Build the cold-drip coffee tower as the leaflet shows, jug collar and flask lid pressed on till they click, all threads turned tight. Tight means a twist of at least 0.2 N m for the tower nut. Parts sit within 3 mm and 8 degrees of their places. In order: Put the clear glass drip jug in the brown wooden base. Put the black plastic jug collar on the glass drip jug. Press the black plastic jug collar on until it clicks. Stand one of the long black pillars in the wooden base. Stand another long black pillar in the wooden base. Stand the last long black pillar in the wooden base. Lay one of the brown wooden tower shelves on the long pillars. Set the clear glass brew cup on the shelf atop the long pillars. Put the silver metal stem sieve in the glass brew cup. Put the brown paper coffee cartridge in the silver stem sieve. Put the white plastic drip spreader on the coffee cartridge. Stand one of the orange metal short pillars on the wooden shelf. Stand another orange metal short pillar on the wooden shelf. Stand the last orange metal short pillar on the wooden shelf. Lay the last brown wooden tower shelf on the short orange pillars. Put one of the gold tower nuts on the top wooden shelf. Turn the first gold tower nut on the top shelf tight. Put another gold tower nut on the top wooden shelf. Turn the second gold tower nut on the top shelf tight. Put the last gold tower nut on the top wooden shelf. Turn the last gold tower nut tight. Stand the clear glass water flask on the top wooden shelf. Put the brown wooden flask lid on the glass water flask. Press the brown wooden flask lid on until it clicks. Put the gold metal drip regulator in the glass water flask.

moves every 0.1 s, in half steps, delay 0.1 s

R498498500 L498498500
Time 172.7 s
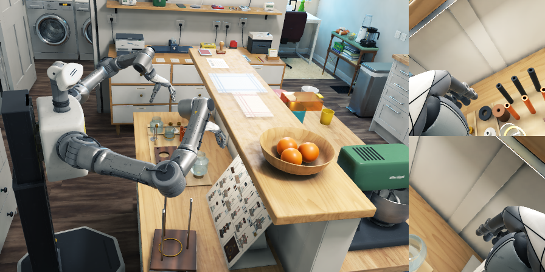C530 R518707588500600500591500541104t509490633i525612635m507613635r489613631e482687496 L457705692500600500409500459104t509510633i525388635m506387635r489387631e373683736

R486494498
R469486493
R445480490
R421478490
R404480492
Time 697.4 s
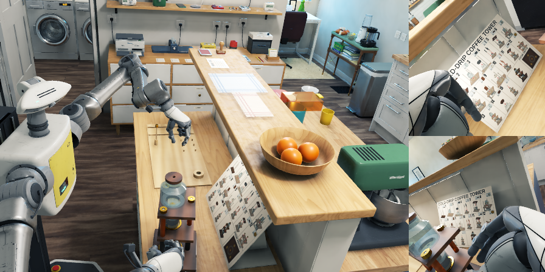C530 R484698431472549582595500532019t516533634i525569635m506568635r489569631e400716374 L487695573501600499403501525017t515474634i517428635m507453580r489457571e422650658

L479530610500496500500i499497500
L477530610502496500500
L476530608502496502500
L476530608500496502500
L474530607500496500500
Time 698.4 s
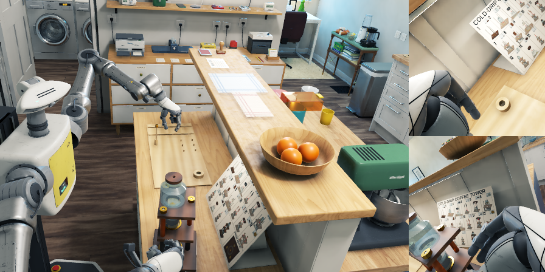C530 R484698431472550582595500532019t516533634i525569635m506568635r489569631e400716374 L474712630500600500402500519019t515474634i516425635m507453580r489456572e369653671

L464532604500496500500
L462532603
L460532603
L458532601502498500500
L455532598502496502500e469504493
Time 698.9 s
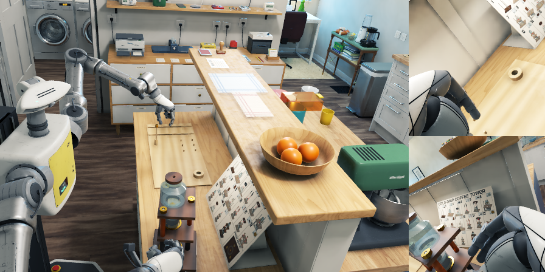C530 R484698431472550582595500532019t516533634i525569635m506568635r489569631e400716374 L464720657501600499401501517019t515474634i516425635m507453580r489456572e354652668

L451532594e471506494
L451532586e475508494
L456528564502498500500
L466520539
L479510517
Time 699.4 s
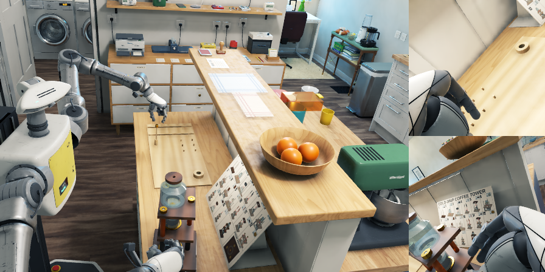C530 R484698432472550582595500532019t516533634i525569635m506568635r489569631e400716374 L453729678500600500401500515019t515474634i516425635m507453580r489456572e346654666

hold
hold
hold
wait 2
L498498498
hold
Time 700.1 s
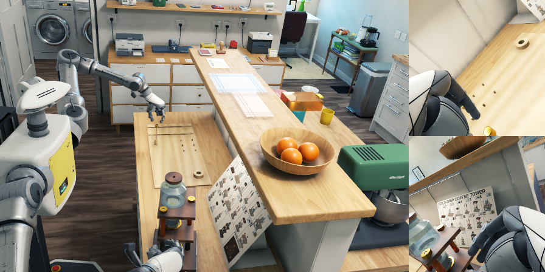C530 R484698431472550582595500532019t516533634i525569635m506568635r489569631e400716374 L451730680500600500401500515019t515474634i516425635m507453580r489456572e345654666

hold
hold
L498512500t500497500i500503500
L498524500t501496500i500504500
L500526500i500505500
L500522500t499500500i500501500
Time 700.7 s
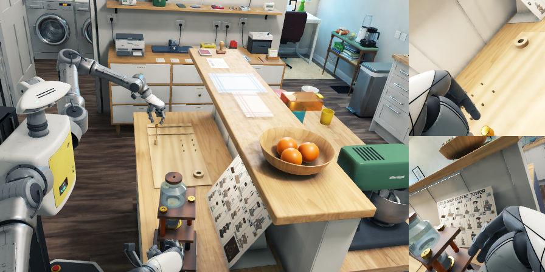C530 R484698431472550582595500532019t516533634i525569635m506568635r489569631e400716374 L451732679500600500401500515016t515472634i516427635m507453580r489456572e346654666

L498514500t501489498i502511497m500500498r500500498
L496508499t500501500i500501500m499500500r500500499
Lt500499500i500501500
Lt500488497i501512497m500500499r500500499
Lt499501501i499498501m500500501r500500501
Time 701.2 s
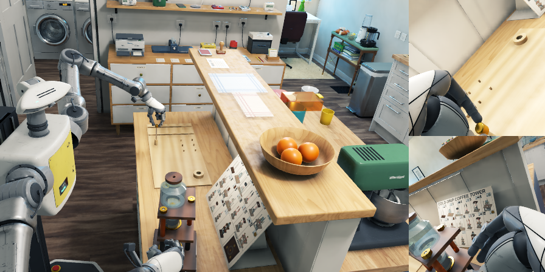C530 R484698431472550582595500532019t516533634i525569635m506568635r489569631e400716374 L451736679500600500401500515010t515468633i517432635m506453580r489456571e347653666

Lt500497499i500503499m501500500r500500501
Lt499503501i499497501m500500501
L498500500t500496499i501504499m500500499r500500499
L498502500t500493498i501507498m500500496r500500497
Lt500491498i501509498
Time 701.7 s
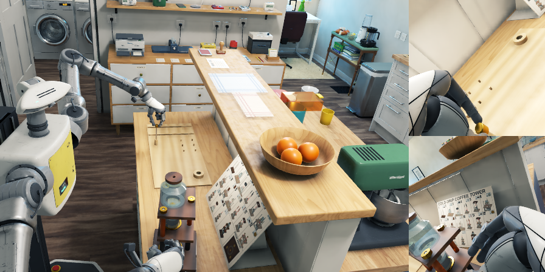C530 R484698431472550582595500532019t516533634i525569635m506568635r489569631e400716374 L451736679500600500401500515006t516466633i517434635m507453580r489456571e347653666

Lt500492498m500500496r500500497
Lt500492498i501507498m500500497r500500497
Lt500491498i501508498m500500497r500500497
Lt500491498m500500497r500500497
L498496502t500491498m500500497r500499497
